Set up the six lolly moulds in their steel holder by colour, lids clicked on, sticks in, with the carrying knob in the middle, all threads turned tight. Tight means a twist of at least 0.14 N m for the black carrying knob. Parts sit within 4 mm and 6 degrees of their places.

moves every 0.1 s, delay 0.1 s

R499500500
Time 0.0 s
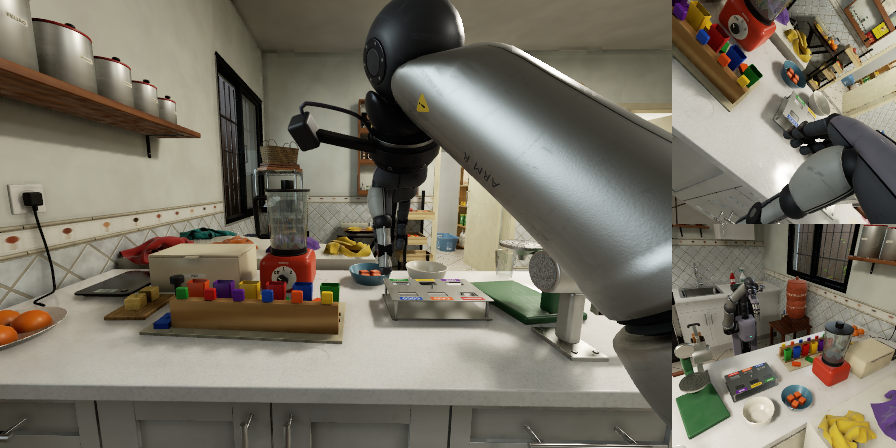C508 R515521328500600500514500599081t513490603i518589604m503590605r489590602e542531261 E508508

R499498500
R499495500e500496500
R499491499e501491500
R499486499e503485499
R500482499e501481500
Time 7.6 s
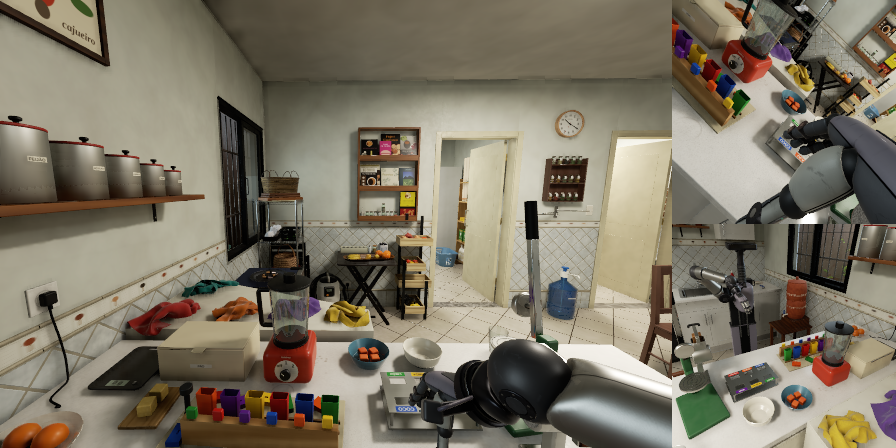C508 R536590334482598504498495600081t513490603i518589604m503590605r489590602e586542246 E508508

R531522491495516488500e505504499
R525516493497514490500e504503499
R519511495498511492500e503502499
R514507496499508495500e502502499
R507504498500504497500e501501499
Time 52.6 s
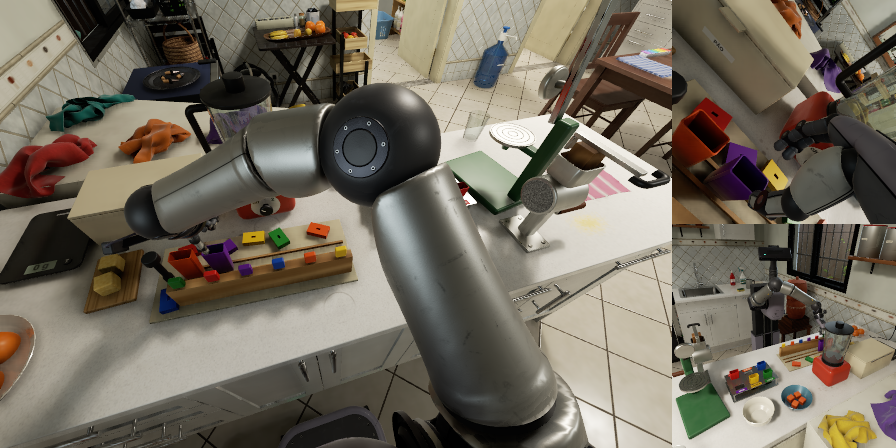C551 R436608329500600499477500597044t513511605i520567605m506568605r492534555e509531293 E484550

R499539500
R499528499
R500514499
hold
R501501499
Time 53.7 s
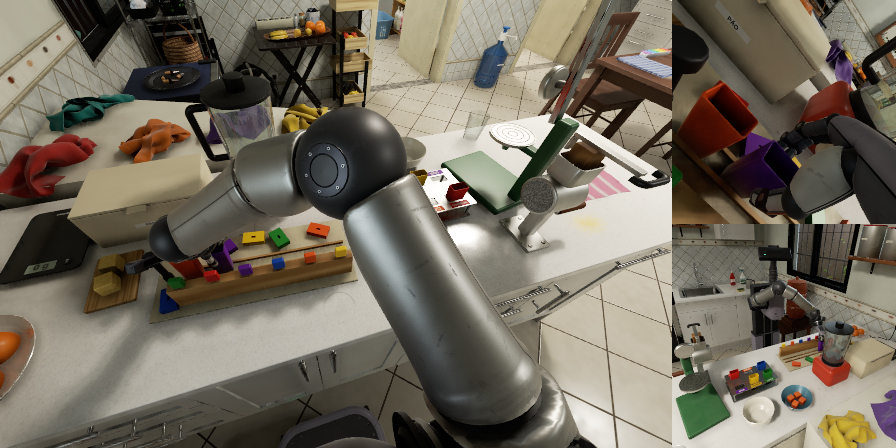C551 R436621329500600500477500597036t513515605i520563605m506564605r492534555e504536293 E484550

Rt500505500i500495500m500495500
Rt500505500i500495500
Rt500505500i500495500m500495500
Rt500505500i500495500m500495500
Rt500505500i500494500
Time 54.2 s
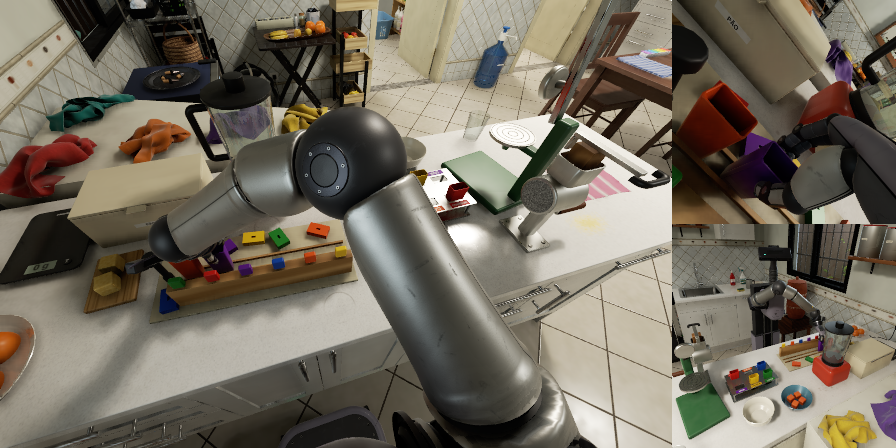C551 R436621329500600500477500597024t513521605i520557606m506558605r492534555e504536293 E484550

Rt500500499i500499500
Rt500507498i500497499
Rt501514496i499494498m499495498r500500498
R500496499t501519494i499492497m499493497e503500502
R501476500r500500497e510492500
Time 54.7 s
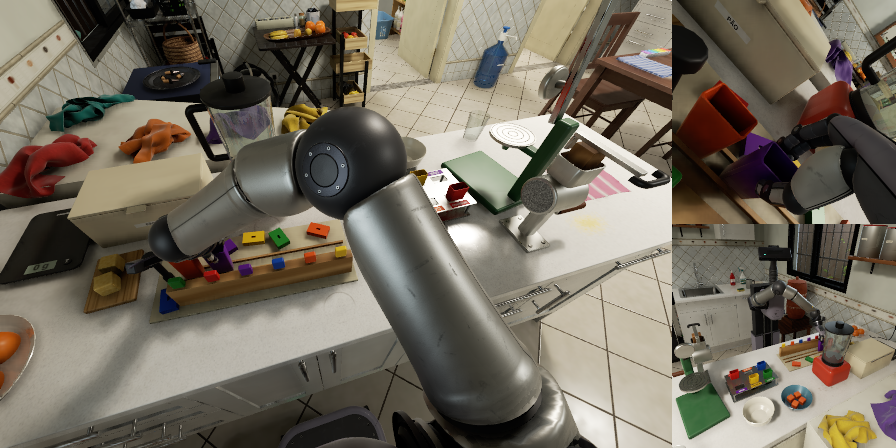C551 R436621329500600500477500597021t513522604i520555606m505556605r492534554e504536293 E484550

R504455501i499491497m500492497e519483498
R514445506t502517495r500500498e529477497
R526449511r500500498e537477499
R541465519e544482503
R552481525500499499500r500500498e549487506
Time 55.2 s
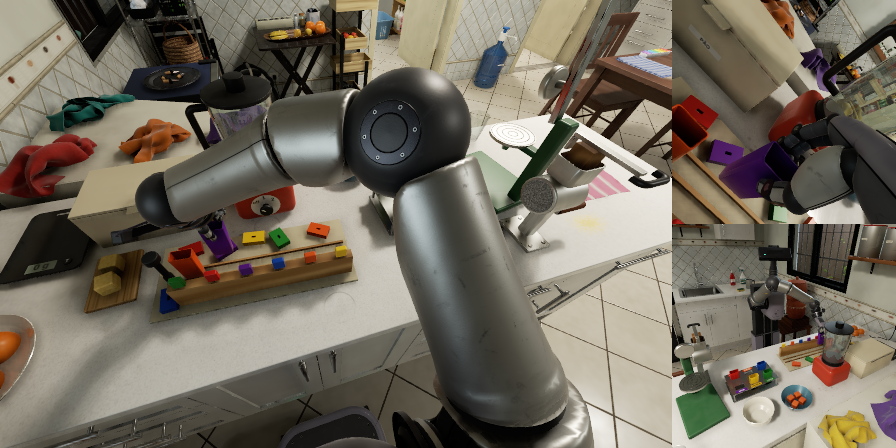C551 R442603332499600500477500597020t513523604i520555605m506556605r492534551e514529293 E484550

R558492528e551492507
R559496528r500500498e552496505
R559496527e552499503
R559496527500499500500
R559495527r500501499
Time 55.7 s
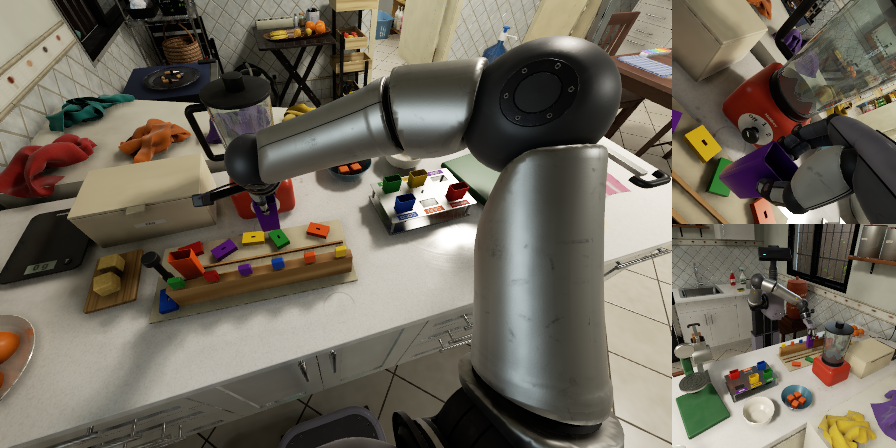C551 R468599344500600500476500597020t513523604i520555605m506556605r492534549e536525295 E484550

R559496527
R559496528e548511497
R559496528500499499500e547515497
R559495528r500501499e545517496
R559495527e541518494
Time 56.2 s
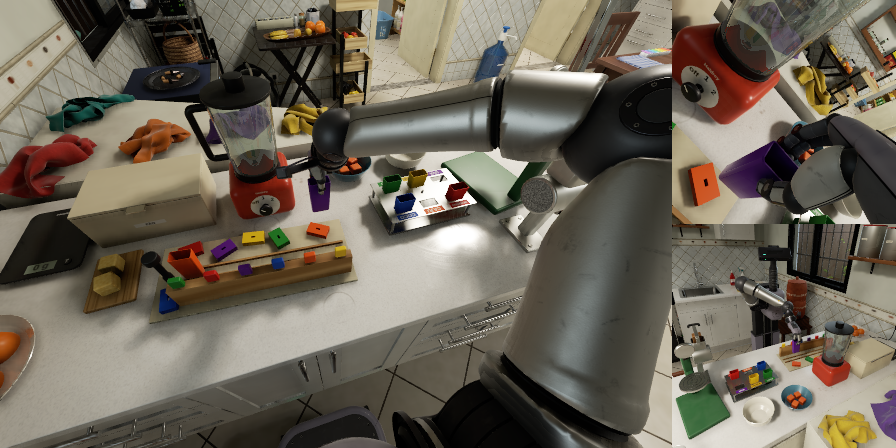C551 R495597357500600500475500597020t513523604i520555605m506556605r492535548e559529294 E484550

R558495527
R558496527500499500500
R558495528
R559495528
R559495528e522522497
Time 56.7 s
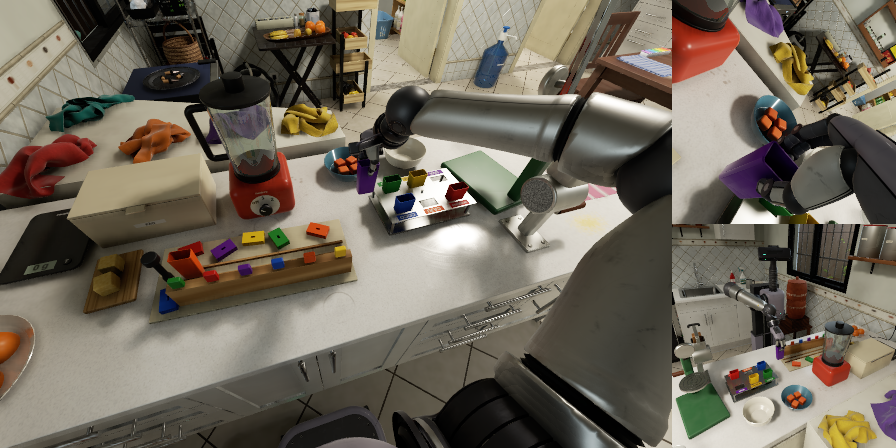C551 R522595370499600500474500596020t513523604i520555605m506556605r492536547e575537291 E484550

R558495527500499499500e518522499
R558496527e514521501
R558495528
R559496528
R558495528501499500500
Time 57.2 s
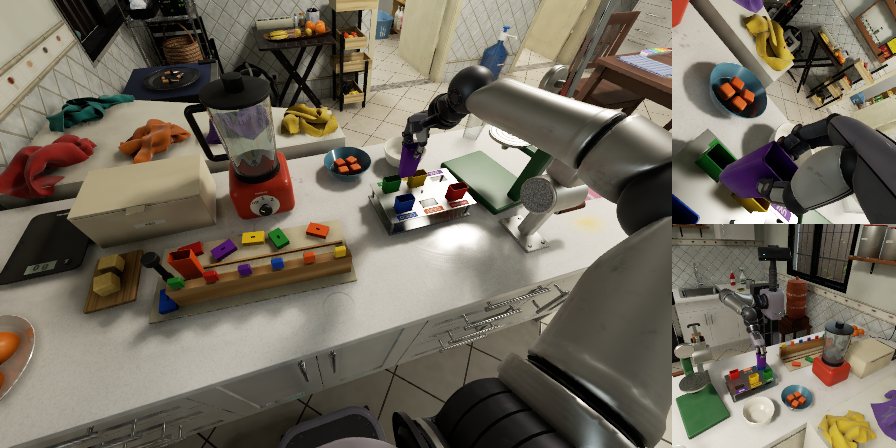C551 R549594383500600500473500596020t513523604i520555605m506556605r492536547e583547291 E484550

R558497527
R555503526
R543522520500499499500
R529538513
R515534506
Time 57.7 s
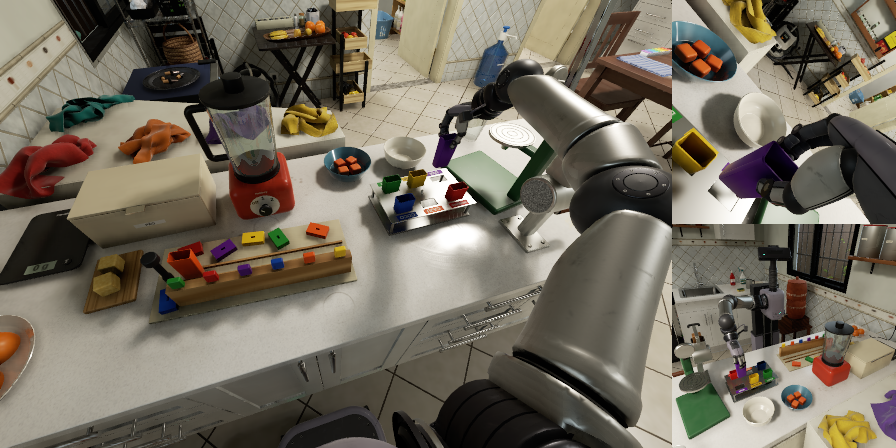C551 R572598394500600499471500596020t513523604i520555605m506556605r492536547e579554298 E484550

hold
hold
hold
hold
R499499499
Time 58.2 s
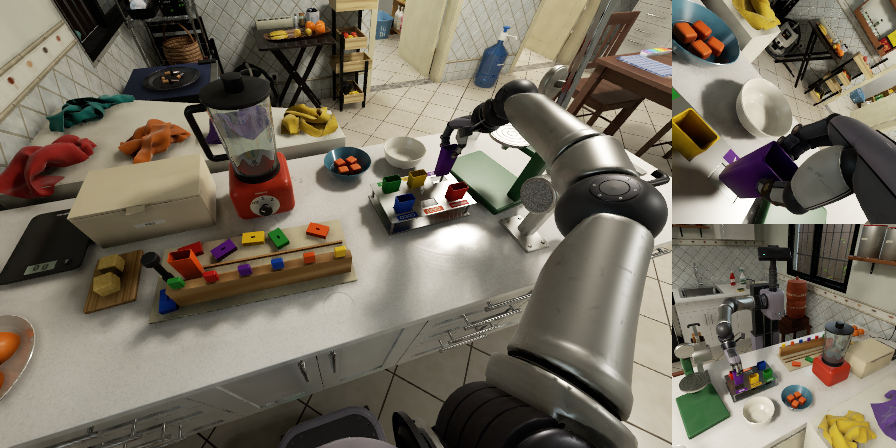C551 R575605396500600500471500596020t513523604i520555605m506556605r492536547e578558300 E484550

hold
R498499498
hold
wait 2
R499510500501501499500t503516495i498490497m499491496
R498522501502502499500
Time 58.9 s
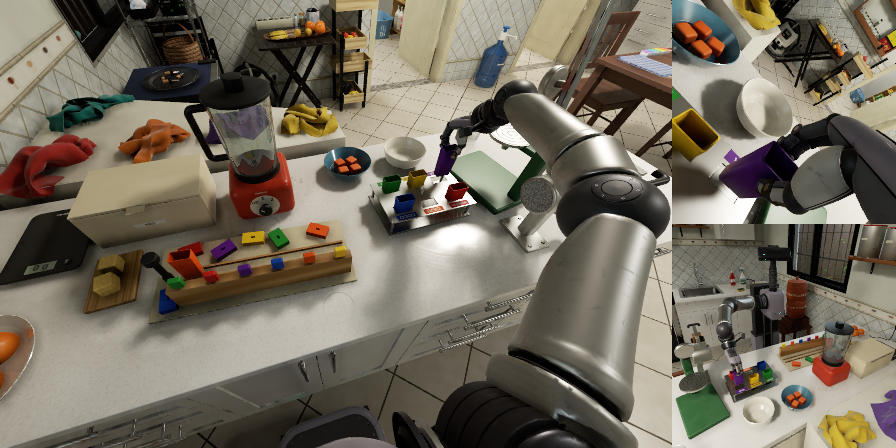C551 R575605395500600500471500596020t513523604i520555605m506556605r492536547e579558300 E484550

R499533501502502499500
R499536500
R500532499
R499524499
R499513499t500517495m500493497
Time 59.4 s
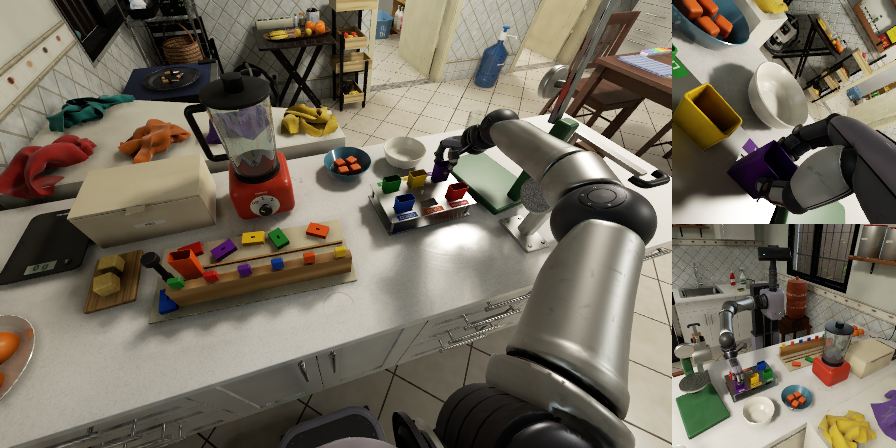C551 R575619396501600502473499596020t514523604i520555605m505555604r492536547e579562300 E484550

hold
hold
R499500499
hold
R499499499t501513497i499493498m500494498
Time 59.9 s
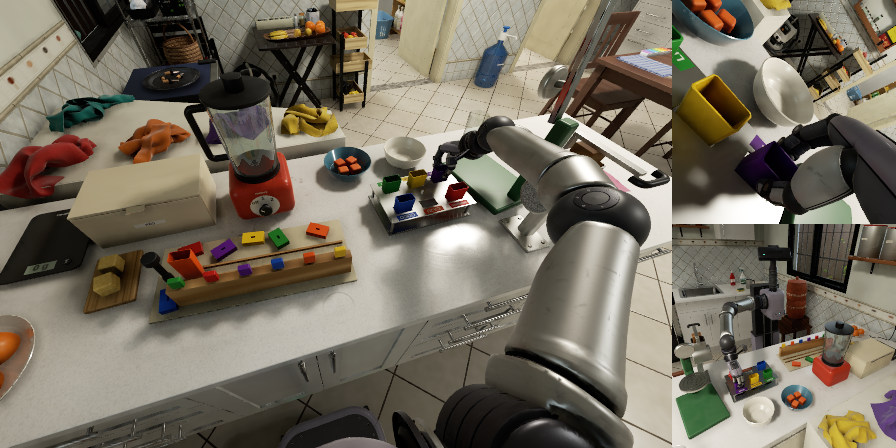C551 R575622396501600502473498596020t513523604i519555605m505555604r492536547e579564301 E484550

R499497499t500504499i500498499m500498499
R499496499t500499500i500501500m500501500
R499494499t500498500i500502500m500502500e502502499
R499489499t500497500i500503500m500503500
R498472498t500496500i500504500m500504500
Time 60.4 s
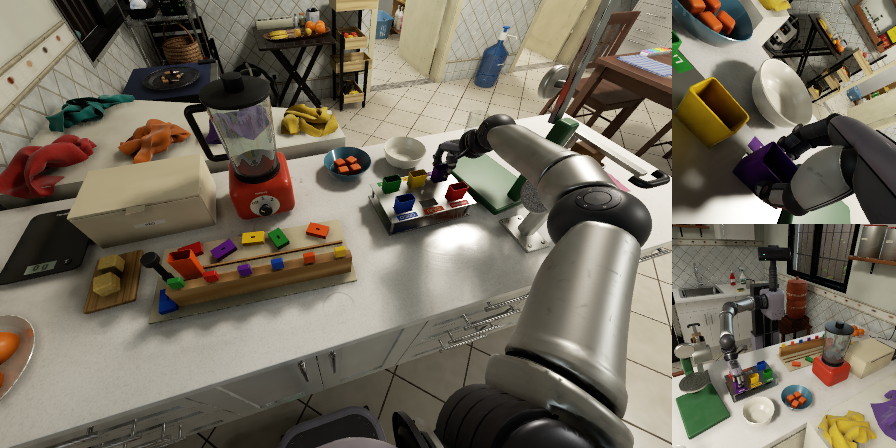C551 R575620396501600502473499596024t513520604i520557605m506557605r492536547e579564300 E484550

R495452497t500491500i500510500m500510500r500499504
R486440493r500498505
R477440488i500507500r500498507
R464451482
R454463478m500501501r500500503e505476485
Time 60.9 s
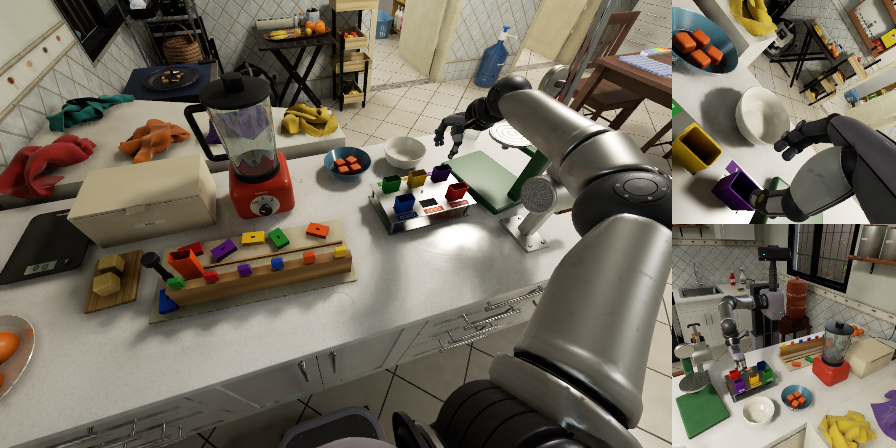C551 R569599394501600502473498596042t513512604i520567605m506567605r492534553e580555297 E484550

R446477475499501500500r500500502e504480486
R442488473
R440498472
R439504471
R439506471e490483498
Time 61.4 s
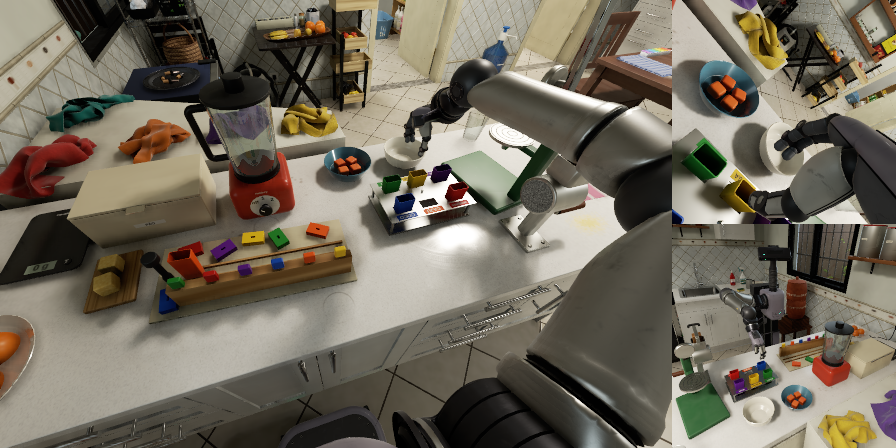C551 R545592383502600501474499597044t513511604i520567605m506568606r492534555e581545292 E484550

R440507472e485483501
R440508472500501501500e481483503
R440508472e476482505
R440508472e472481506
R440507472e467482507
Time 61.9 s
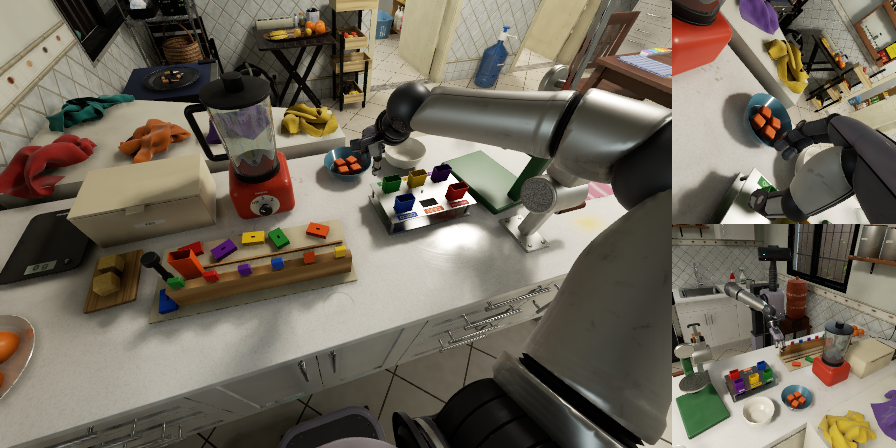C551 R518596370501600502475499597044t513511604i520567605m506568606r492534555e574537292 E484550

R440508472499501500500e464483507
R440508472e460485507
R440508472e458487507
R440508472e456489506
R440507472e454491505
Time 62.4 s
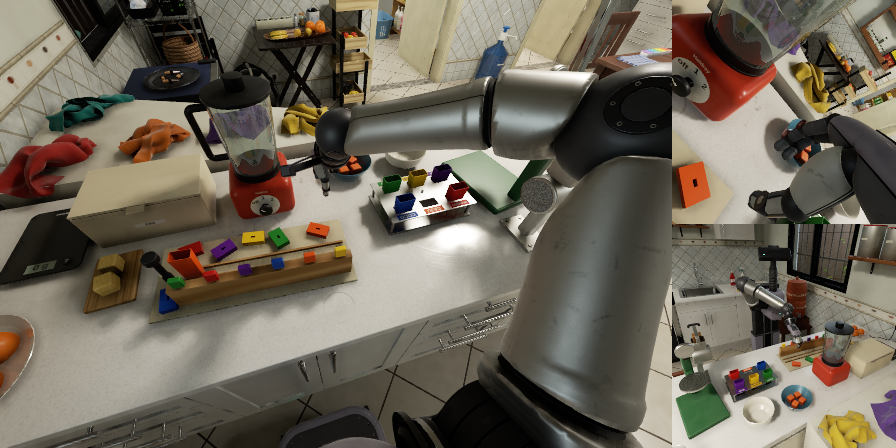C551 R489600357501600501476500597044t513511604i520567605m506568606r492534555e553528296 E484550

R440507472500501501500e452494504
R439507472e451497502
R440508472e450500501
R440508472e449503499
R440508472e449506497
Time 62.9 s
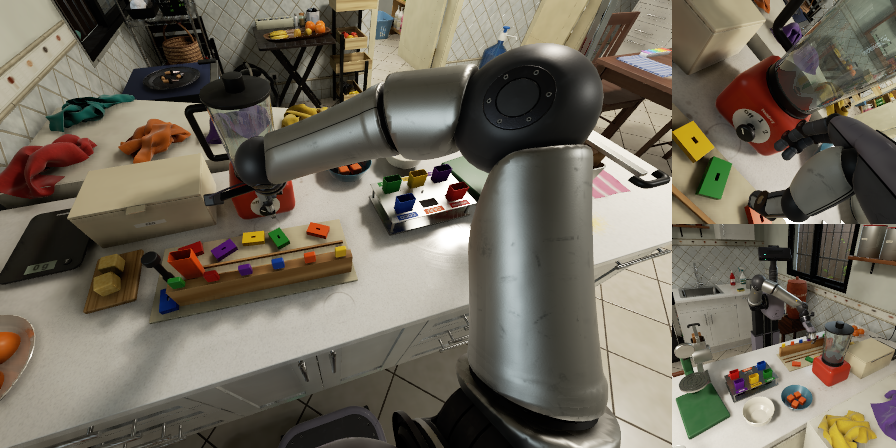C551 R464603346501600501477500597044t513511604i520567605m506568606r492534555e535527297 E484550

R440508471e449509495
R440507471e450513493
R440507472500501500500e450516491
R440507472e450519489
R441508472e451523487
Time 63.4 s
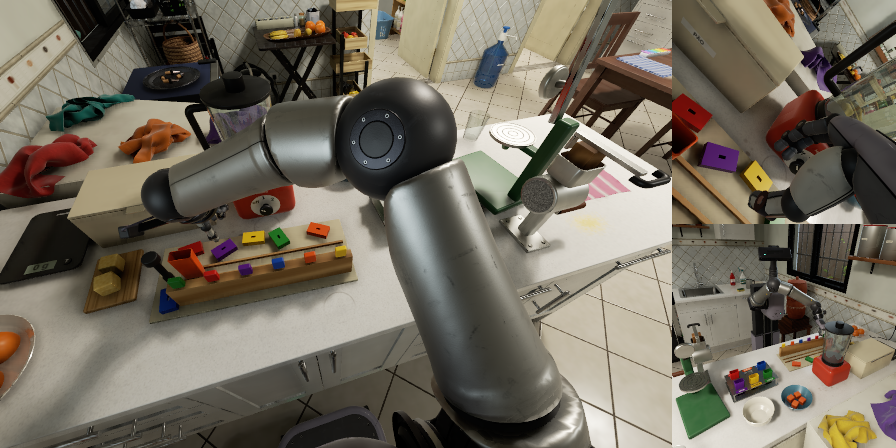C551 R437607334501600500477500597044t513511604i520567605m506568606r492534555e512531294 E484550

R444508473500500501500e456527488
R462505481e471521493
R482502491
hold
hold
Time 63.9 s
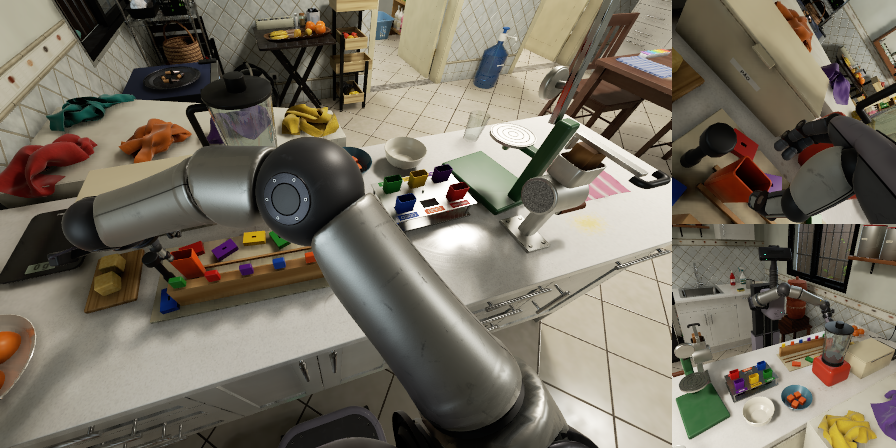C551 R420610325501600500478500598044t513511604i520567605m506568606r492534555e496541290 E484550

hold
R500499499
hold
hold
R501500500
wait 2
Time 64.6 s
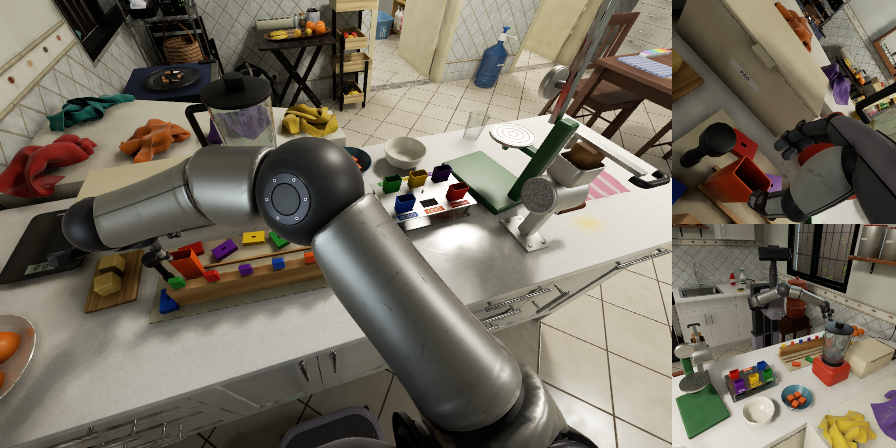C551 R420609325500600501478500597044t513511604i520567605m506568606r492534555e496540290 E484550

R501499499
hold
hold
R501516499499500500500e499511507
R501531498e498519511
R501535498e498523513
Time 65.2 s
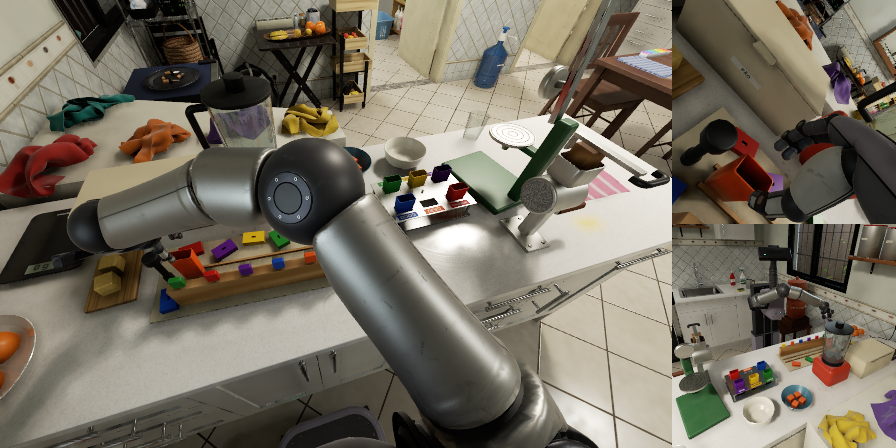C551 R420614325501600500478500597044t513511604i520567605m506568606r492534555e496543292 E484550

R500525499e499519511
R500513499e500512507
R500505499
hold
hold
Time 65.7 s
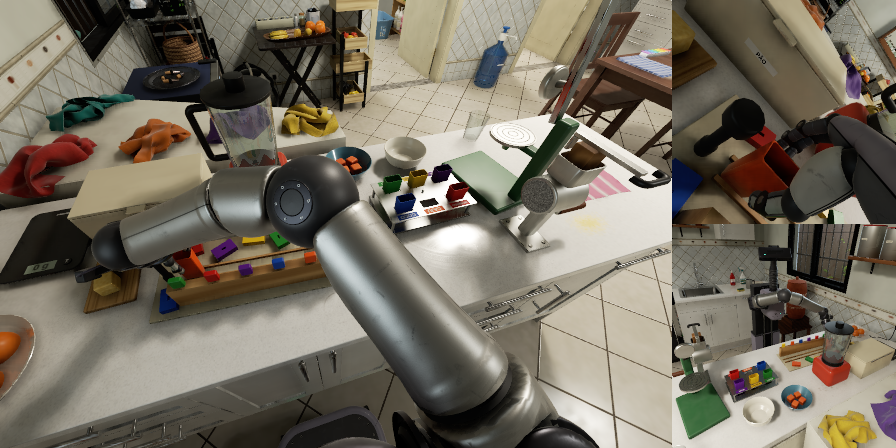C551 R420621325500600500478500597044t513511604i520567605m506568606r492534555e496548295 E484550

Rt500505500i500496500m500495500
Ri500495500m500494500
Rt500505500
Rt500504500i500495500m500494500
Rt500504500i500495500m500494500
Rt500504500m500494500
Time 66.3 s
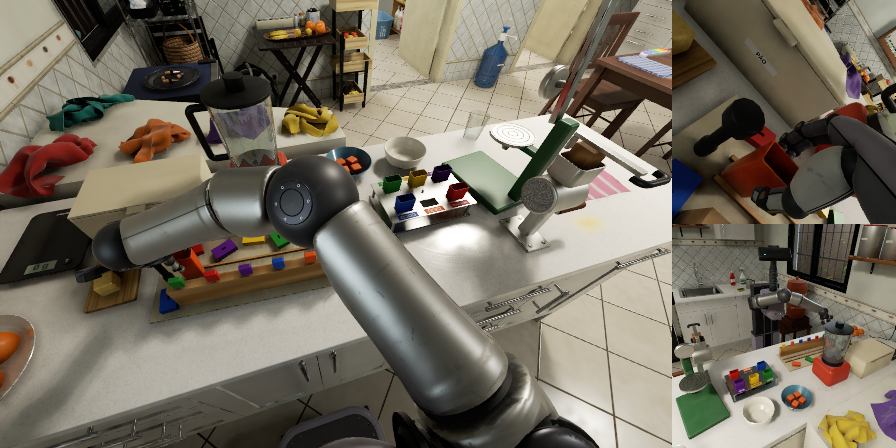C551 R420621325500600500478501597033t513516604i520562605m506561606r492534555e496548295 E484550

Rt500504500i500496500m500494500
Rt500504500i500496500m500494500
Rt500504500i500496500m500494500
Rt500499500i500496500m500499499
Ri500496500
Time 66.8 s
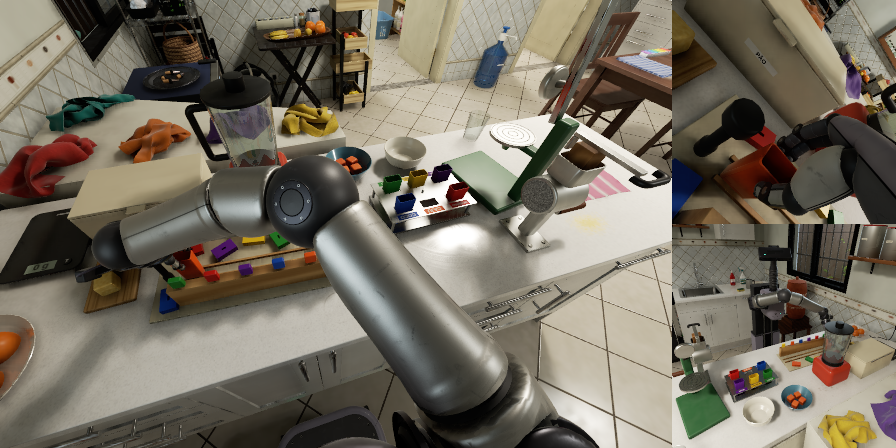C551 R420621325500600500478500597023t513520605i520556605m506554606r492534555e496548295 E484550

Ri500495500
Rt500505499i500499500m499497499
Rt501513498i500498499m499494499r500500499
Rt501519495i499495498m499492497r500500497
Rt501520494i499493497m500491496
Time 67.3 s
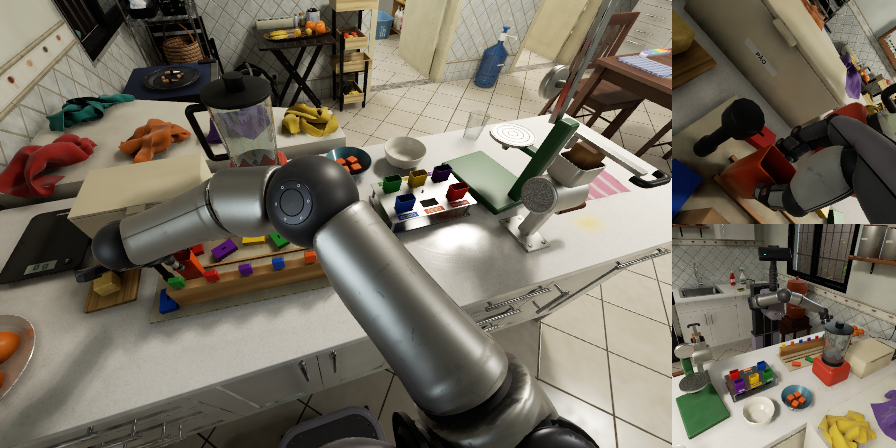C551 R420621325500600500478500597022t513519605i520553606m505553605r492534555e496548295 E484550

R501496499t501518495i499491497m500490496
R502476500r500500498
R506454501r500500498
R514441504r500500498e524471500
R524441506e532470503
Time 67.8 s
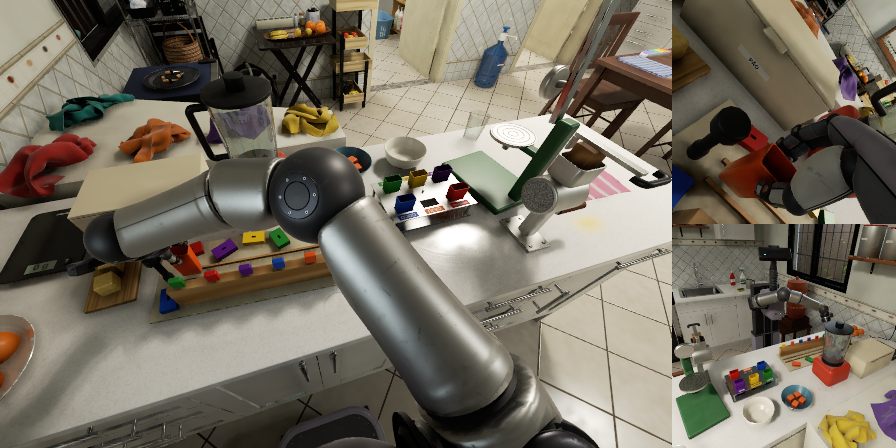C551 R421614325500600500478500598020t513521604i520553605m506553605r492534551e498544294 E484550

R536449511r500500498e541471506
R546458514500499500500e549473507
R554470517e555478508
R559479518r500501498e558483508
R561488519e559489507
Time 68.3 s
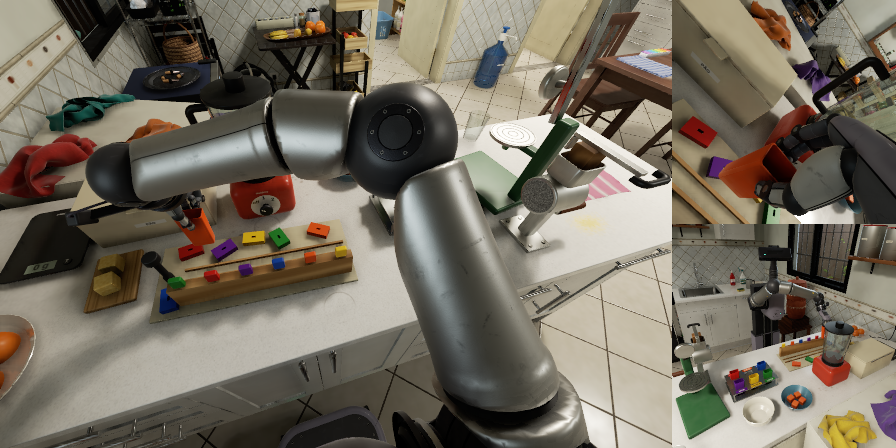C551 R437593331500600500477500597020t513521604i520553605m506553605r492534549e517532297 E484550

R562494520500499500500e559494505
R562497520e559499502
R562498520r500501499e558502499
R562498519500499499500e557506497
R562498519e556509495
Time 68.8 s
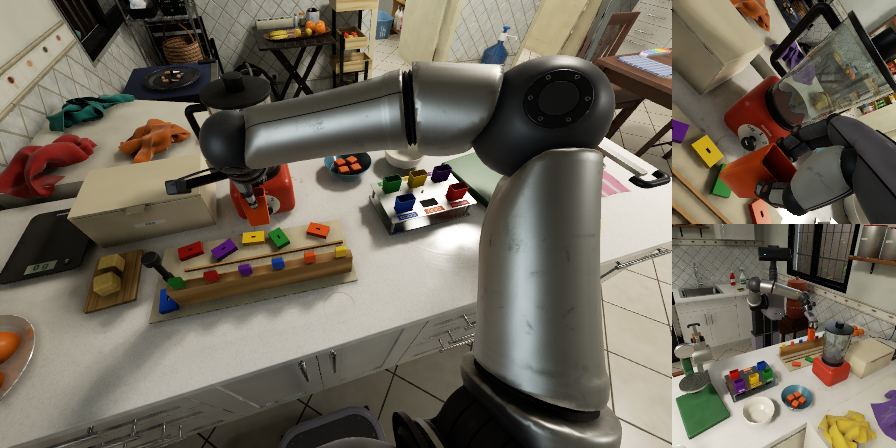C551 R465589340499600500476500597020t513521604i520553605m506553605r492535547e543529299 E484550

R561498520e555513492
R561498520500499500500
R562498520
R562497519
R562497519500499499500e544523485
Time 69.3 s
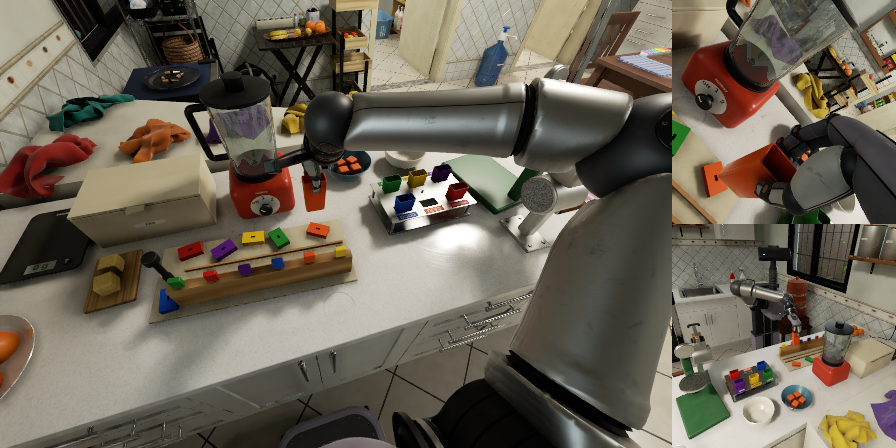C551 R493589349499600500474500597020t513521604i520553605m506553605r492536547e568535295 E484550

R561497520t502518495m499489495r500501500e540526485
R561498520
R561498520
R561498520500499500500
R561499520
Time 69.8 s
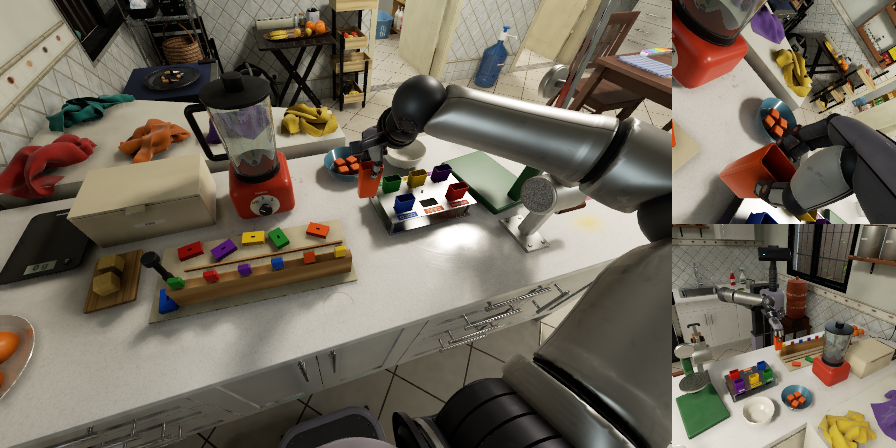C551 R522588359500600500473500596020t514521604i520553605m505553605r492536547e586546287 E484550

R561502519
R561506519500499499500
R558515519
R554524518
R543538514
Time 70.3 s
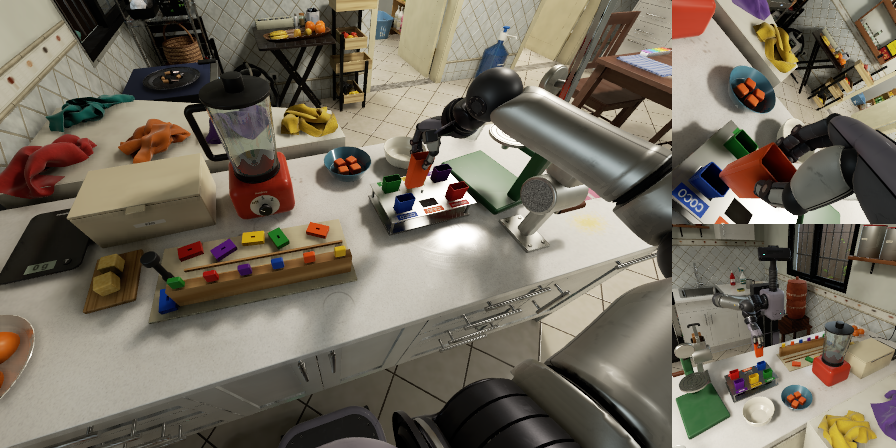C551 R550590368500600499472500596020t514521604i520553605m505553605r492537547e594556282 E484550

R530547509
R516536504
hold
R500503500
hold
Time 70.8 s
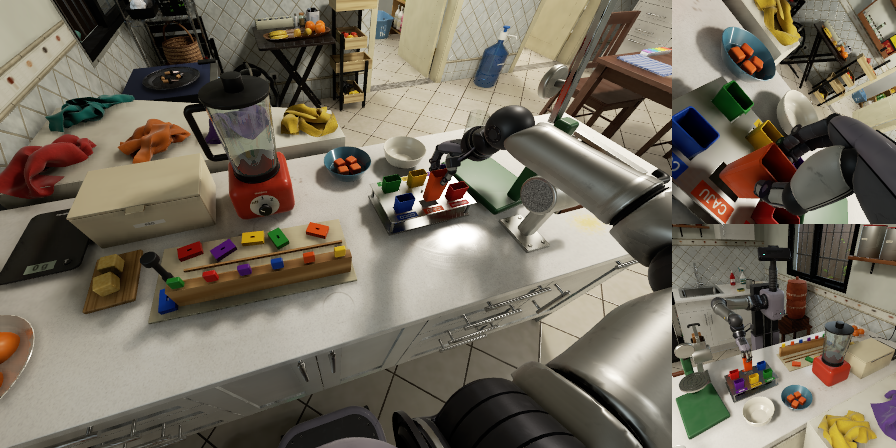C551 R563605372500600499472501596020t514521604i520553605m505553605r492537547e597562280 E484550

hold
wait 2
Rt500518495
R498499499
hold
R498499500
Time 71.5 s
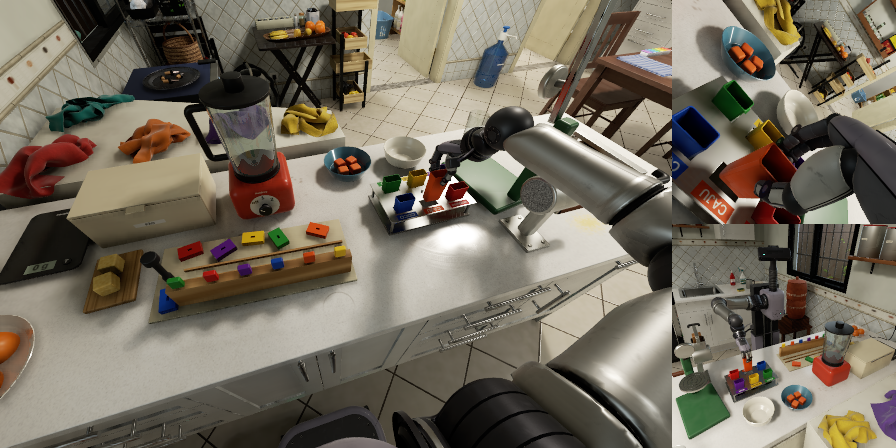C551 R563606372500600499472501596020t513521604i520553605m505553605r492537547e597562281 E484550

hold
hold
hold
R499508501499498499500e498503505
R498518502497497497500
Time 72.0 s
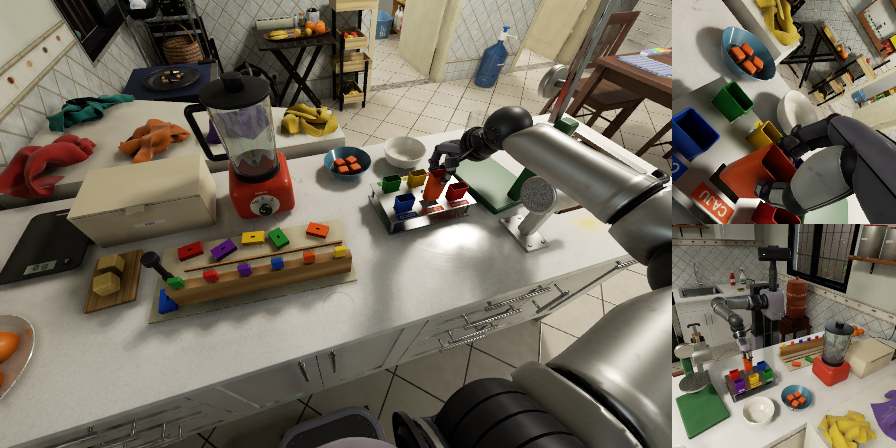C551 R562606373501600499471501596020t513521604i520553605m505553605r492537547e596562281 E484550

R498530502
R498534502
R499532500
R500524499
R500514498
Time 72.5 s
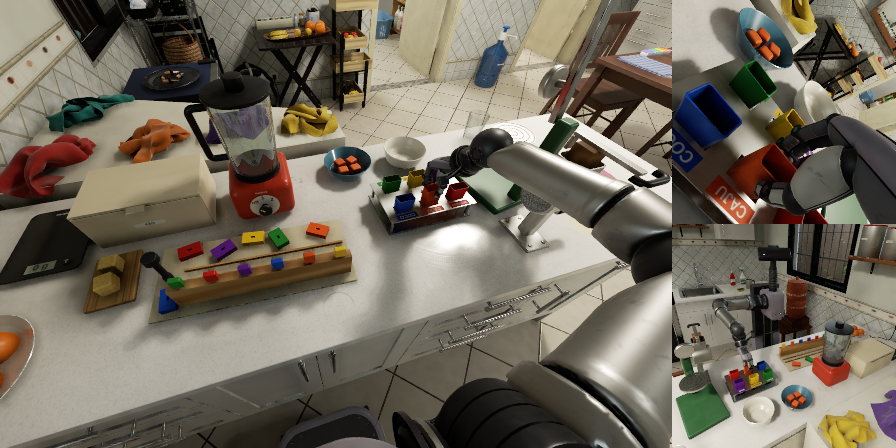C551 R562619373503600497469504595020t513521604i520553605m505553605r492537547e595563284 E484550

hold
hold
hold
R499498500t500509498i499496499m500494498
R499496500t501500500i500499500m500499500
R499494500t500499500i500502500m500502500
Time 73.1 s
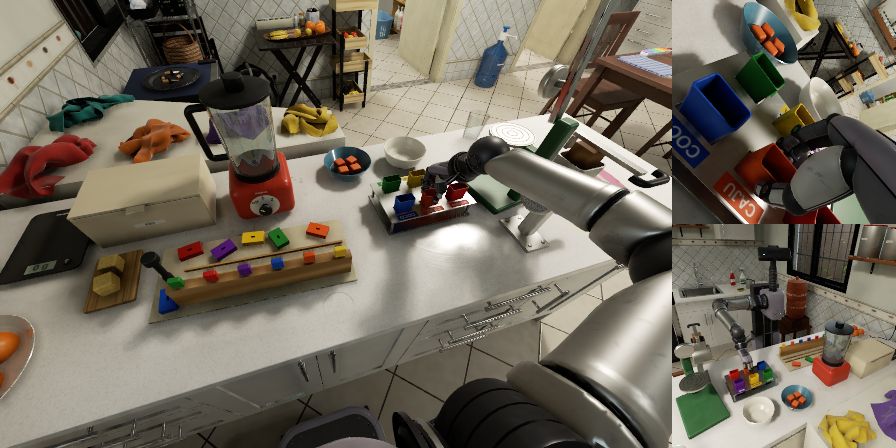C551 R562621373503600497469504595020t513520605i520553605m506553605r492537547e595564284 E484550

R498489499t500498500i500503500m500503500
R496472498t500497500i500504500m500504500
R492454497500501500500t500493500i500508500m500510500r500499502
R480447495501505500500t499492500i500510500m500511500r500499504
R465453491501508500500t499495500r500499504
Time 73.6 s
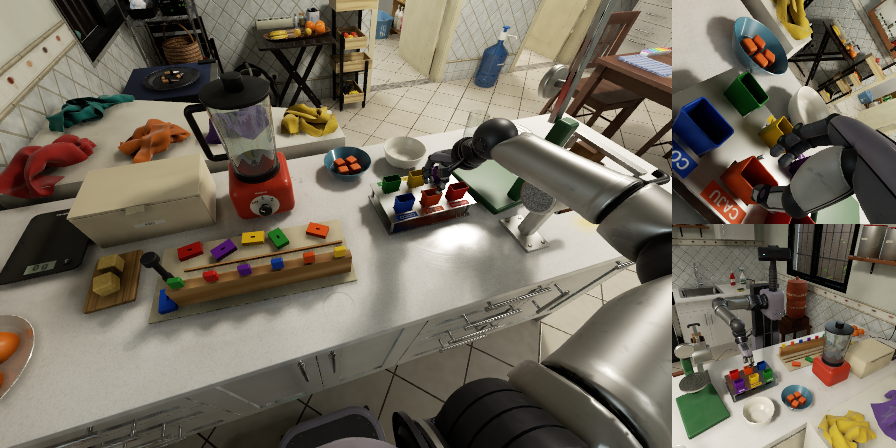C551 R561610373502600497470504595033t513515605i520560605m506560606r492536548e595562283 E484550

R450471488501512500500t500499500r500499505e489481508
R442489486501514500500r500499504e484481513
R438505486501515500500t500501500r500499504e479480518
R438514486501514501500r500499503e473479521
R438519486501514501500e467478524
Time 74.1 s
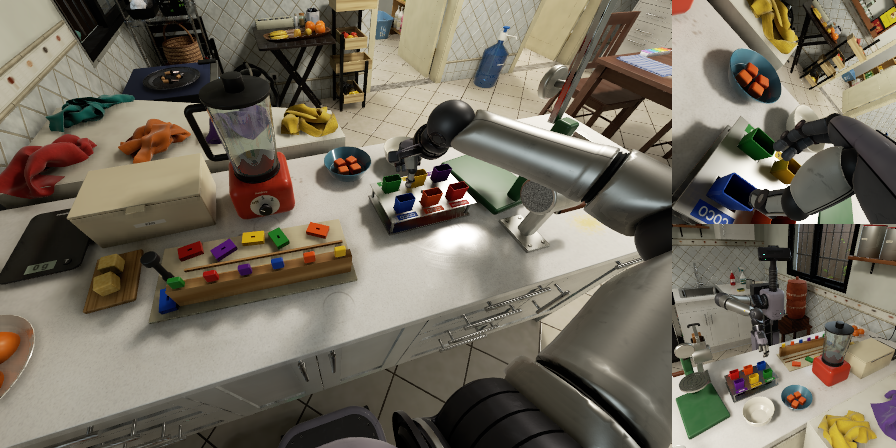C551 R538602368503600498489502599042t513512605i520566605m506567606r492534554e590553287 E484550

R439521485501514501500e461481527
R439522485501515501500e456484528
R439522485501515501500e450488529
R439522486501514501500
R440523486501514501500
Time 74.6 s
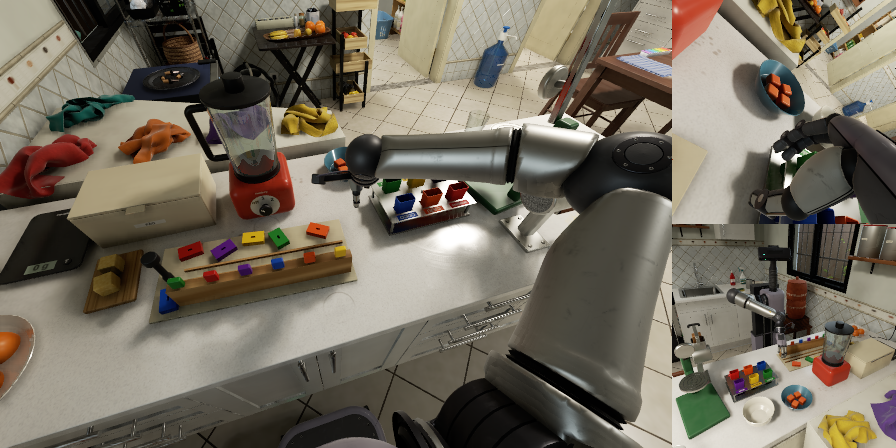C551 R511612361502600499511501599042t513512605i520566605m506567606r492534555e572545299 E484550

R443528487501513501500
R450531487501512501500
R467523491500508501500e464511513
R484511495
hold
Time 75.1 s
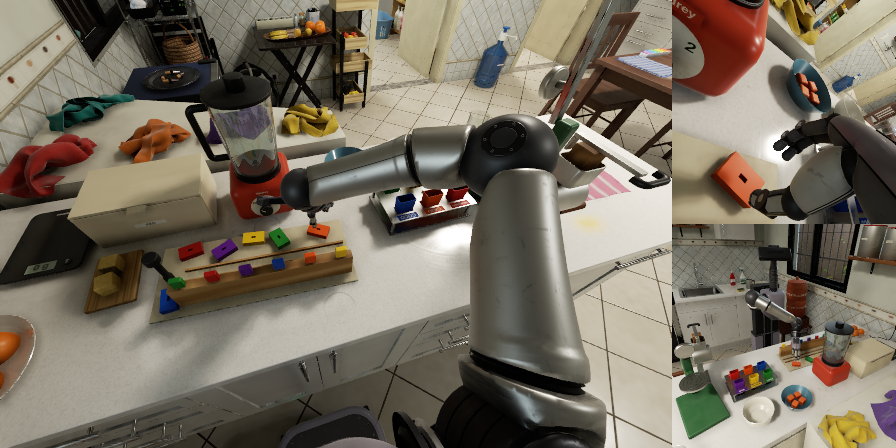C551 R490624357501600500528500596042t513512605i520566605m506567606r492534555e547545308 E484550

hold
hold
hold
hold
R500516500501500500500
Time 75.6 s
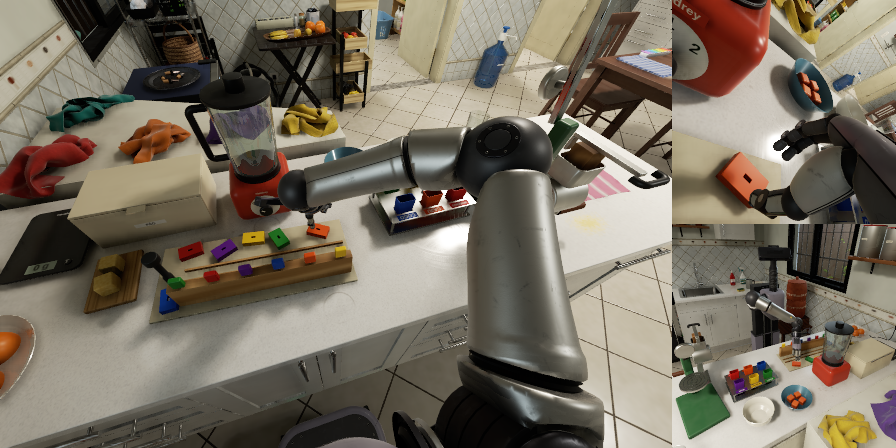C551 R489624357500600500529500596042t513512605i520566605m506567606r492534555e546546309 E484550

R501532500
R501536499
R500526499
R499514499
R499505499
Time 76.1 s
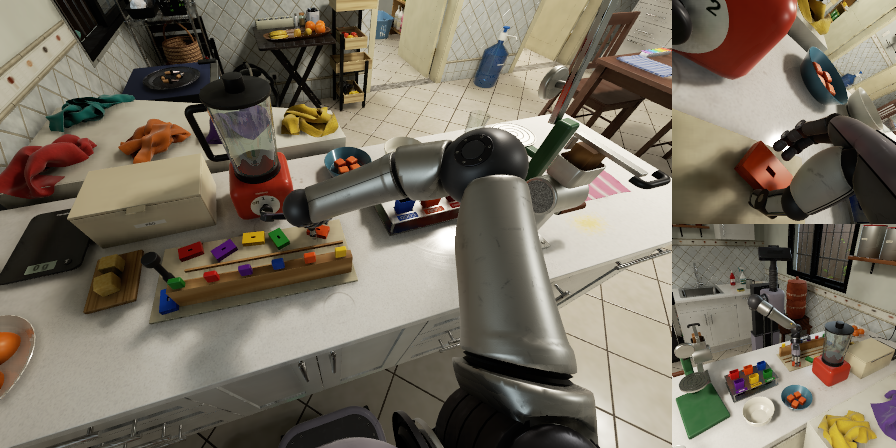C551 R490635357500600500529500596042t513512605i520566605m506567606r492534555e544551311 E484550

hold
hold
Rt500504500i500496500m500495500
Rt500505500i500495500
Rt500505500m500494500
Rt500505500i500495500m500494500
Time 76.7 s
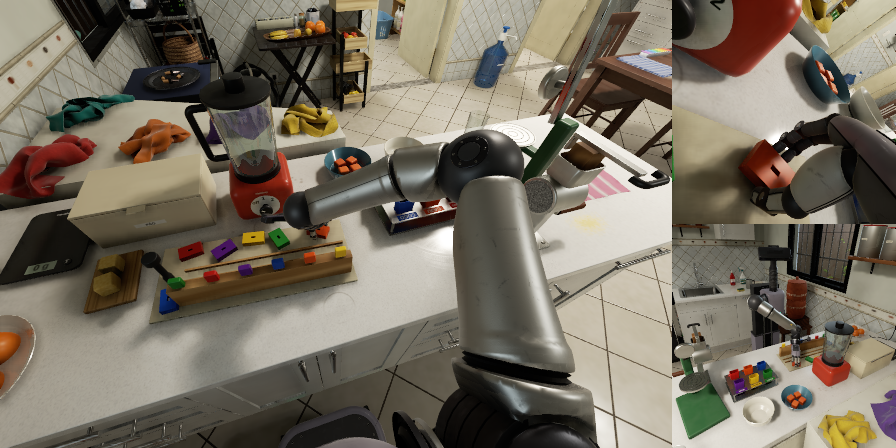C551 R489636357500600500529500596035t513515605i520563605m506563606r492534555e543552312 E484550

Rt500505500i500495500m500494500
Rt500500499m500499500
Rt500507499i499498500m499497499
Rt501518496i499494499m499492497r500500498
Rt502528491i498489497m499487495
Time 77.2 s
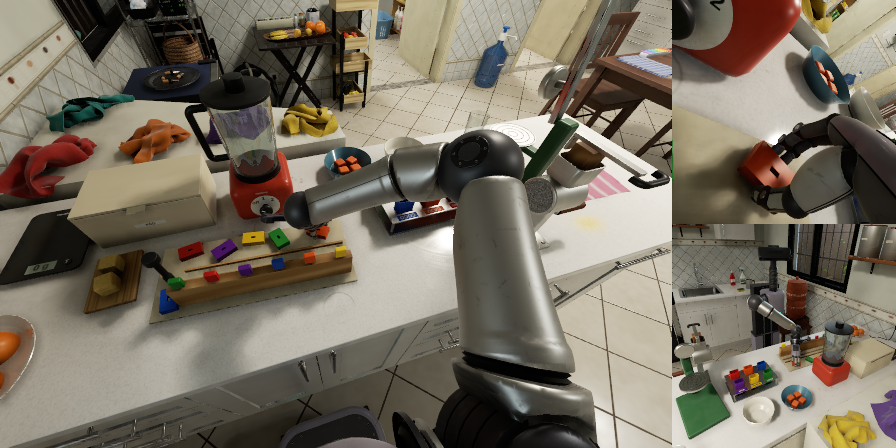C551 R489636357500600500529500596030t513517605i520559606m505559606r492534555e543552312 E484550

Rt503529490i498487496m500486494r500500497
R500495499t503529490i498485496m500484494
R502476499r500500498e510491495
R505454500501499500500r500500498e518480490
R512441501501497500500r500500498e527475485
